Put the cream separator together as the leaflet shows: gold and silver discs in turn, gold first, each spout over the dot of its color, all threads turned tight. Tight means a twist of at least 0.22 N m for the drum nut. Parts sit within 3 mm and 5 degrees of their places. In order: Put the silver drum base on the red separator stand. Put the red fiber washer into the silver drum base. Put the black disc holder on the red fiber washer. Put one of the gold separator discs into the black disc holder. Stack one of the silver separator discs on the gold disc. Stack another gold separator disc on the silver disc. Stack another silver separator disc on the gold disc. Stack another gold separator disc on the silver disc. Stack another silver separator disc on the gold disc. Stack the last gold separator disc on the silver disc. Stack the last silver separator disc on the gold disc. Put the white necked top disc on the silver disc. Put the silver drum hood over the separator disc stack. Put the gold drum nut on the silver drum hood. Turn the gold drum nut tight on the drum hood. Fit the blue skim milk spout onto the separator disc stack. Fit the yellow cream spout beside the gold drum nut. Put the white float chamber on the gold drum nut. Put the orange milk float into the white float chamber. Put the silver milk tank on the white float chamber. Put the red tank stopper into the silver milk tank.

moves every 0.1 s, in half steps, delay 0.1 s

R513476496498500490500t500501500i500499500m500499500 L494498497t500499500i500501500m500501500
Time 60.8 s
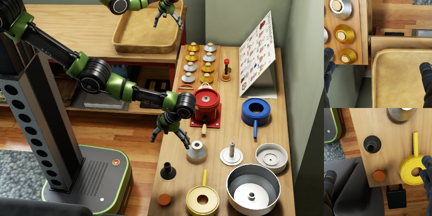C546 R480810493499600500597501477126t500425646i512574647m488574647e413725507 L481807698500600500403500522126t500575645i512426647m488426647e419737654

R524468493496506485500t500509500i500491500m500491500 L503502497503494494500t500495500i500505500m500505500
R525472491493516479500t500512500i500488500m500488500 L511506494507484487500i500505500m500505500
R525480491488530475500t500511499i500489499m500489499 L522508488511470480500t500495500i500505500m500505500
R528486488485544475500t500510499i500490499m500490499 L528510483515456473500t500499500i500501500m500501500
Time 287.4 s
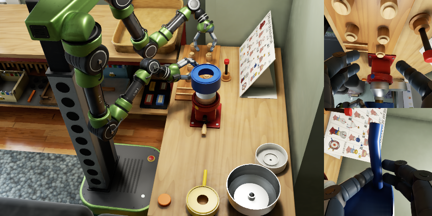C546 R512803600591506542496403524009t500487643i512514646m488513645e405808519 L529824663491581442599499484055t500537646i512464646m488464647e448804648

R494568500
R496566499
R496558499
R496548499
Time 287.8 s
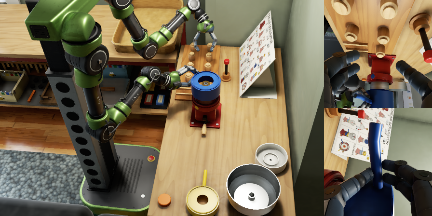C546 R512814600591506542495403525009t500487643i512514646m488513645e403808516 L529824663491581442599499484055t500537646i512464646m488464647e448804648

R496540499
R496536499
R497534500
R497532500
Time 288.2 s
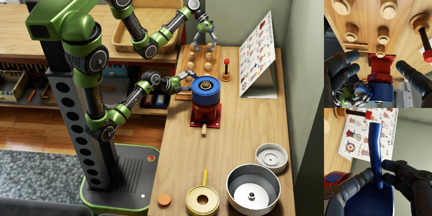C546 R512821600591506542495403525009t500487643i512514646m488513645e402808515 L529824663491581442599499484055t500537646i512464646m488464647e448804648

hold
R496510499
hold
hold
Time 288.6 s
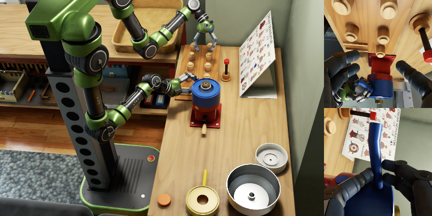C546 R512825600591506542495403525009t500487643i512514646m488513645e402808515 L529824663491581442599499484055t500537646i512464646m488464647e448804648

hold
R497502500500500500500t500513495i500486495m500487495
Rt500501500i500499500m500499500
Rt500499500i500501500m500501500
Rt500498500i500503500m500503500
Rt500497499i500503499m500503499
R493500499t500493500i500507500m500507500
R476500490t500492500i500507500m500507500
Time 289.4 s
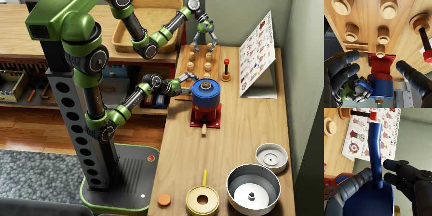C546 R512825600591506542495403525016t500483644i512517646m488516646e402808515 L529824663491581442599499484055t500537646i512464646m488464647e448804648

R457500481t500494502m500506501
R436506468496502501500t500497501
R423516456489506503500
R410526432477510506500
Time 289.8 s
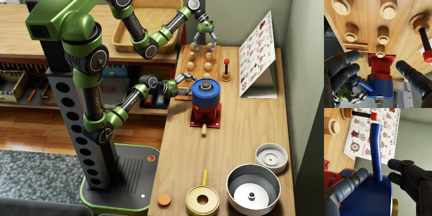C546 R507825597591507542496403525030t500476645i512523646m488523646e399807511 L529824663491581442599499484055t500537646i512464646m488464647e448804648

R408532405466516509500
R430528377455522509500
R465524358445524511500
R508524351439522516500
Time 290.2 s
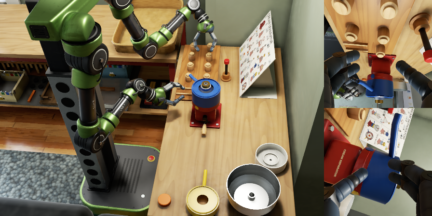C546 R493829582593518532502409542031t500476645i512524646m488523646e394804498 L529824663491581442599499484055t500537646i512464646m488464647e448804648

R542528351440520525500
R564530356445518531500
R574532357451516536500t500495500i500505500m500505500
R574530355460512539500t500487500i500513500m500513500
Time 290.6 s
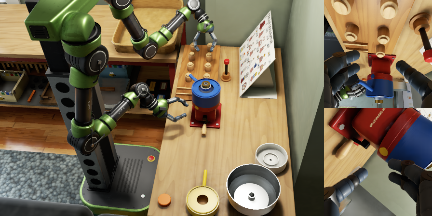C546 R498834557592536512518430569031t500476645i512524646m488523646e387804500 L529824663491581442599499484055t500537646i512464646m488464647e448804648

R568528349465512542500
R560526344471512541500
R550522339475512540500
R537518335478512540500
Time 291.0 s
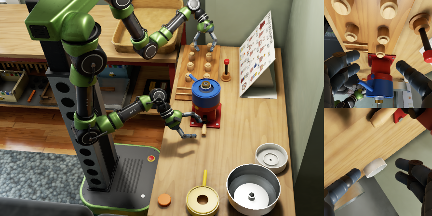C546 R510839532581558497537453581054t500464645i512535646m488535647e389806513 L529824663491581442599499484055t500537646i512464646m488464647e448804648

R526514336478516540500
R513514340477522541500
R508512349475530543500
R512512370477532550500
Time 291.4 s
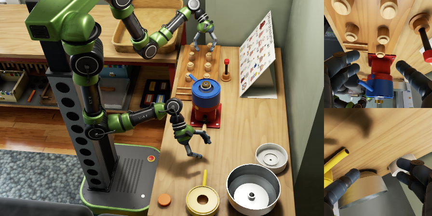C546 R515843504565574482552475582056t500463645i512536646m488536646e400808521 L529824663491581442599499484055t500537646i512464646m488464647e448804648

R522508385484532554500
R525502379498524557500
R519496365514514555500 L499502499
R506490367522506544500
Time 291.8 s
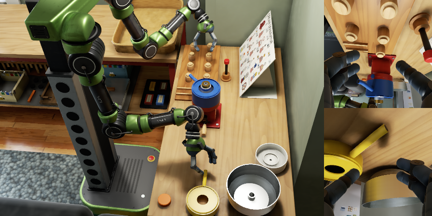C546 R518845483536587465569501573056t500463645i512536646m488536646e421807521 L529824663491581442599499484055t500537646i512464646m488464647e448804648

R495488387522502532500
R492490428516500518500
hold
hold
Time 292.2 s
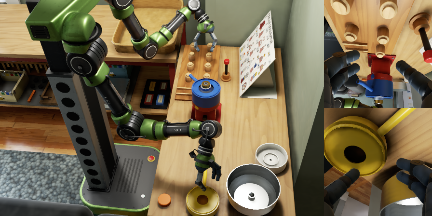C546 R518843463514596476569508572056t500463645i512536646m488536646e437803513 L529824662491581442599499484055t500537646i512464646m488464647e448804648

R497500500
hold
hold
R497520500
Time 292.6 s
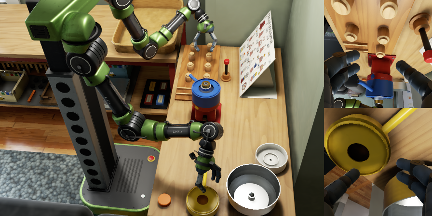C546 R518843462513596477569508572056t500463645i512536646m488536646e437803513 L529824663491581442599499484055t500537646i512464646m488464647e448804648

R497538500
R496556501500498500500t500505500i500497500m500496500
R497564500t500502500i500498500m500498500
R497562500t500506500i500495500m500495500 L497500500
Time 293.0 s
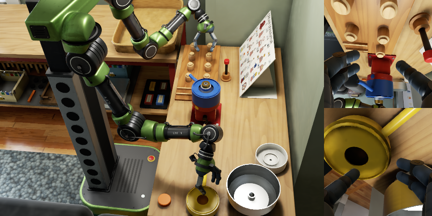C546 R518848462513596477569508572055t500464645i512536646m488536647e437803513 L529824663491581442599499484055t500537646i512464646m488464647e448804648

R497554500t500499500i500500501m500501500
R497536500m500501500
hold
hold
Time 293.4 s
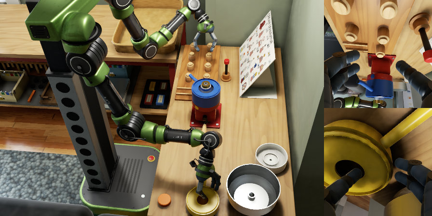C546 R518857462513596477569508572051t500466645i512534647m488534647e436803513 L529824663491581442599499484055t500537646i512464646m488464647e448804648

hold
Rt500504500i500495499m500496500
Rt500505500i500494499m500495500
Rm500495500
Rt500504500i500495500m500495500
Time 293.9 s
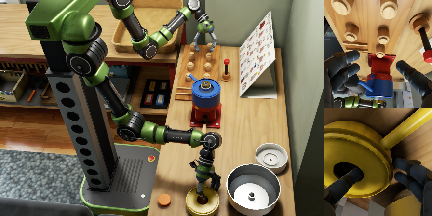C546 R518858462514596477569508572047t500467645i512531646m488532647e436803513 L529824663491581442599499484055t500537646i512464646m488464647e448804648

Rt500504500i500496500m500495500
Rt500500501i500501500m500499500
Rt500507498i500496499m500495499
Rt500515495i500490497m500490497
Rt500520493i500485496m500485496
hold
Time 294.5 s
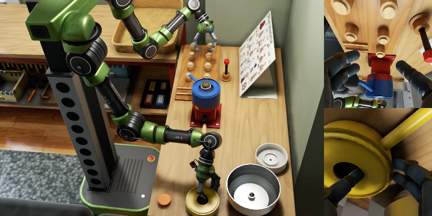C546 R518858462514596477569508572039t500472645i512528646m488528647e436803513 L529824663491581442599499484055t500537646i512464646m488464647e448804648

Rt500518495i500484496m500484496
hold
hold
hold
R497480500
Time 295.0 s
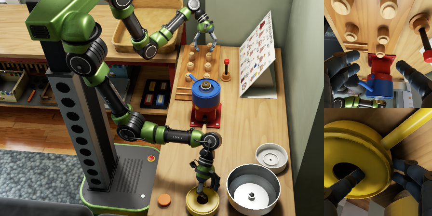C546 R518858462514596477569507572038t500472644i512528646m488528646e436803513 L529824663491581442599499484055t500537646i512464646m488464647e448804648

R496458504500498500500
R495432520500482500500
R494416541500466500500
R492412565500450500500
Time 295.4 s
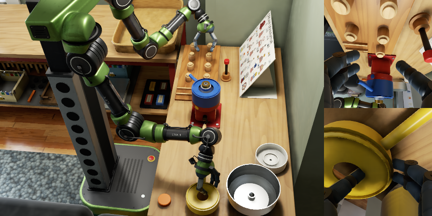C546 R518850464515596478565507576038t500472644i512528646m488528646e435804513 L529824663491581442599499484055t500537646i512464646m488464647e448804648

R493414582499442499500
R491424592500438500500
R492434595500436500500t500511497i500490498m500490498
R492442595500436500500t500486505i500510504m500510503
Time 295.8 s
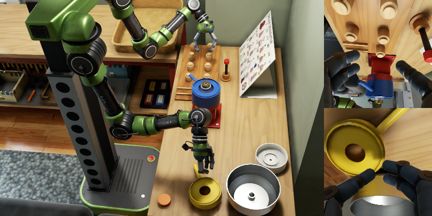C546 R517835478522596484536508593008t500489640i512514643m488514643e427806518 L529824663491581442599499484055t500537646i512464646m488464647e448804648

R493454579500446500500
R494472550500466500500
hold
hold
